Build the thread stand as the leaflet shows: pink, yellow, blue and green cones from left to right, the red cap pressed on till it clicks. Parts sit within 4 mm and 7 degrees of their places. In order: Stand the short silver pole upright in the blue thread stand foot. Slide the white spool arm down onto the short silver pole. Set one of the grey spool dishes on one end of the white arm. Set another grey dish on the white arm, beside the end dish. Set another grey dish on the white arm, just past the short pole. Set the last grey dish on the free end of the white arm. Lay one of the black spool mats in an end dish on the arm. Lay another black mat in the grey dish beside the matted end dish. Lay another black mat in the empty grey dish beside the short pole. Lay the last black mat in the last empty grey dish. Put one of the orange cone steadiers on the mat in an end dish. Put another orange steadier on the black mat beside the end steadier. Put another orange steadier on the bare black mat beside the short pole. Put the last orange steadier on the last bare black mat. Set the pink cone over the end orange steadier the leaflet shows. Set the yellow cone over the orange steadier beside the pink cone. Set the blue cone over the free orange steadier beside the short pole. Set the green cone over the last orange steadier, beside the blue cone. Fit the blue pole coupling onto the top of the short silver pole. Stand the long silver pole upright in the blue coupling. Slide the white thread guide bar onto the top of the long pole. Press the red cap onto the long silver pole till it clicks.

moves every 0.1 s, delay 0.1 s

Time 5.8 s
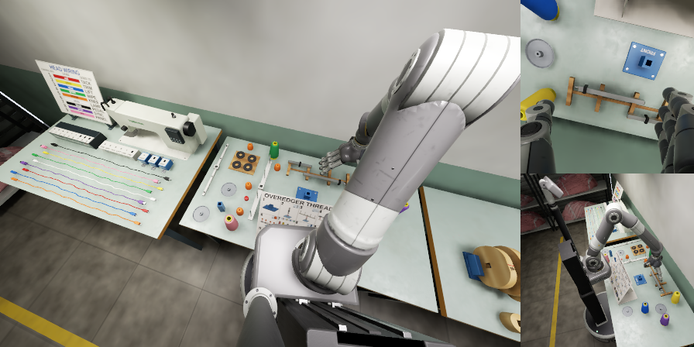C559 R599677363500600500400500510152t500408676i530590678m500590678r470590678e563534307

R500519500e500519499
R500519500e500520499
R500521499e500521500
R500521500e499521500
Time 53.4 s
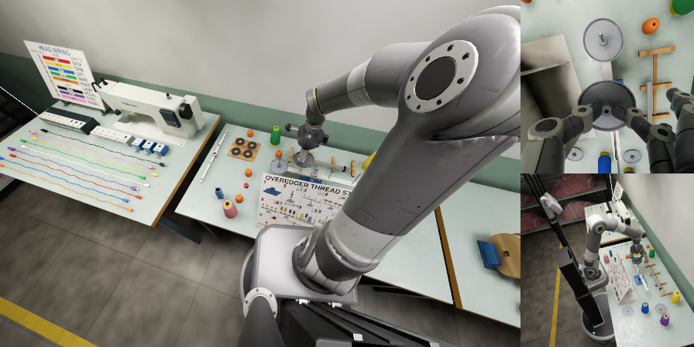C559 R550656366504600497547501588013t500480675i530595677m500516676r470594677e553525291

R501512500
R501516499
R501522499
R501526499
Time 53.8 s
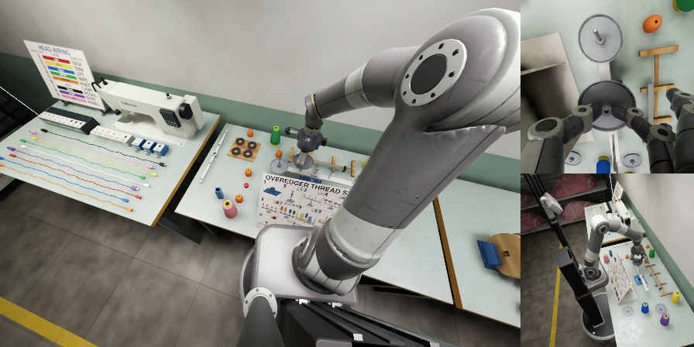C559 R550663366504600498547500588013t500480675i530595677m500516676r470594677e555527296

R501529500
R501529500
R501526500
R501522499
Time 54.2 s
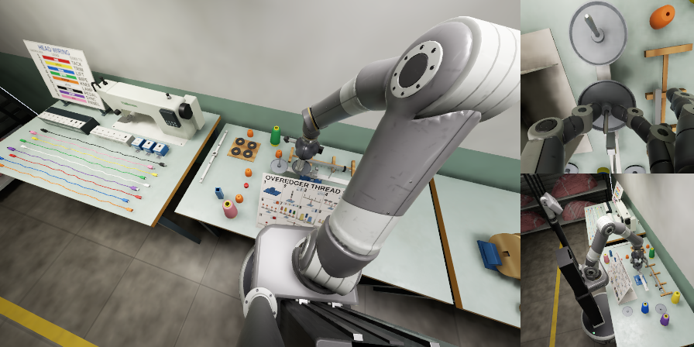C559 R551676366504600497547500588013t500480675i530595677m500516676r470594677e558532304

R501516499
R500510500
R500504500
hold
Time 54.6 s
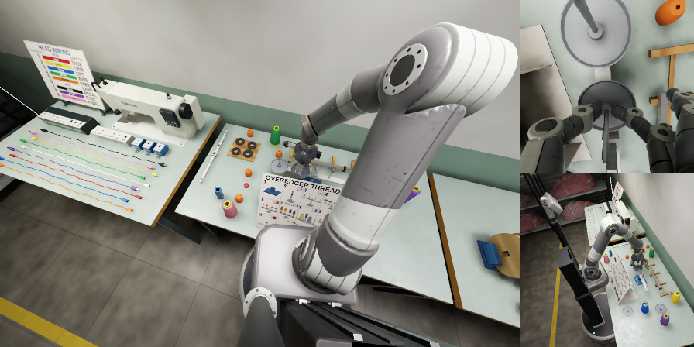C559 R551681366504600498547500588013t500480675i530595677m500516676r470594677e559534308

hold
hold
hold
Rt500507497m500489496
R500499500t500501500m500498500
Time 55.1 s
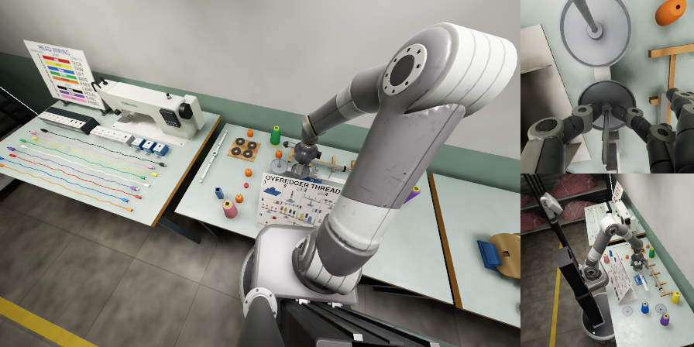C559 R551681366504600498547500588013t500480675i530595677m500516676r470594677e559534308

R500498500t500499500m500501500
R500496500t500497500m500502500
R500489500t500496499m500503499
R502480499t500493500i500505497m500507500r500506497
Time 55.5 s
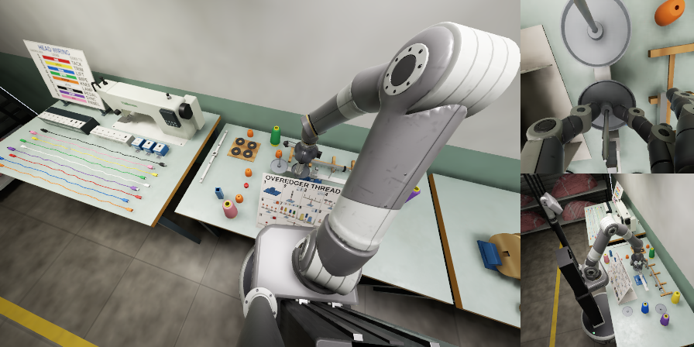C559 R551679366504600498547500588018t500477675i530595677m500519677r470594677e558533306

R513471495t500485501i500517491m500516501r500517491
R526467491500501501500t500486501i500523486m500516501r500520488
R539467486500502501500t500489501i500518488r500519487
R548470483500503500500i500513490r500514489
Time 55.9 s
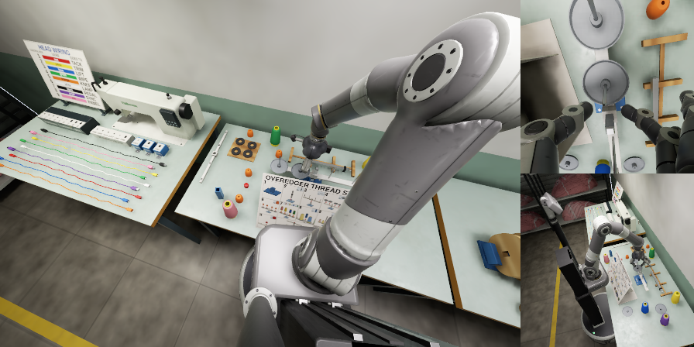C559 R561665362503600499548500588048t500463676i530615665m500535678r470614665e558527293

R553475481499504500500i500508493r500510492
R555480480499504501500i500506495
R557485481500504501500
R559488482500504500500
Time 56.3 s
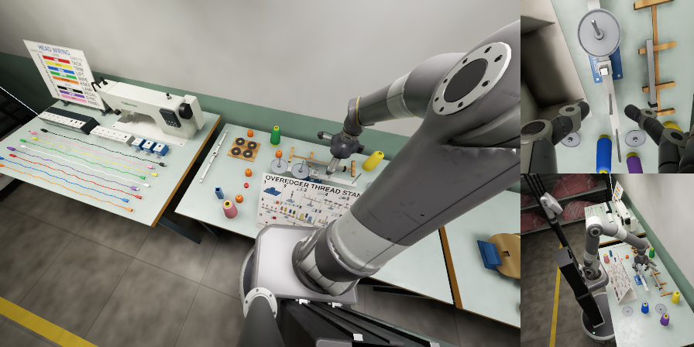C559 R585655354502600499553500585052t500461676i530624657m500537678r470624658e558524283

R560494484500504500500r500501499
R561499486500504500500e523505500
R561504488500504500500
R561509491500504500500
